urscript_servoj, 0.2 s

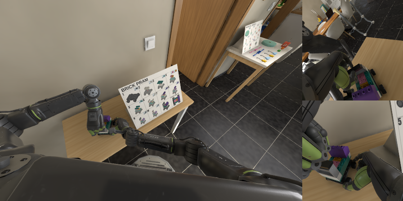R joints 29 -5 -87 80 -14 -43 115, 315 283 791, -9 73 -68, 99 12 0, 53, tips 17 1 124, 16 95 125, 6 43 73, -10 41 65, -21 39 58. L joints 41 65 -59 112 95 -106 -125, 268 320 878, 1 2 -100, 99 16 2, 4, tips 17 -33 106, 18 -59 108, 7 -45 63, -10 -43 56, -22 -42 51. Torso joints 465. Base. Camera 94 11 1424, 59 6 -81, 11 -99 0
servoj([0.5064, -0.0832, -1.5217, 1.3933, -0.2501, -0.7522, 2.0104]) # right
rq_move(115) # right
set_thumb([0.017, 0.001, 0.124]) # right
set_index([0.016, 0.095, 0.125]) # right
set_middle([0.006, 0.043, 0.073]) # right
set_ring([-0.010, 0.041, 0.065]) # right
set_little([-0.021, 0.039, 0.058]) # right
servoj([0.7126, 1.1372, -1.0308, 1.9559, 1.6609, -1.8540, -2.1877]) # left
rq_move(244) # left
set_thumb([0.017, -0.033, 0.106]) # left
set_index([0.018, -0.059, 0.108]) # left
set_middle([0.007, -0.045, 0.063]) # left
set_ring([-0.010, -0.043, 0.056]) # left
set_little([-0.022, -0.042, 0.051]) # left
set_torso([0.465])
set_base([0.000, 0.000, 0.0000])

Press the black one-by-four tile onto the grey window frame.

servoj([0.5066, -0.0825, -1.5221, 1.3911, -0.2491, -0.7537, 2.0094]) # right
rq_move(154) # right
set_thumb([0.015, 0.004, 0.124]) # right
set_index([0.015, 0.092, 0.125]) # right
set_middle([0.006, 0.044, 0.073]) # right
set_ring([-0.010, 0.041, 0.064]) # right
servoj([0.7093, 1.1369, -1.0329, 1.9514, 1.6576, -1.8505, -2.1934]) # left
rq_move(254) # left
set_thumb([0.016, -0.039, 0.103]) # left
set_index([0.019, -0.052, 0.106]) # left
set_ring([-0.011, -0.042, 0.056]) # left
set_base([0.000, 0.000, 0.0002])
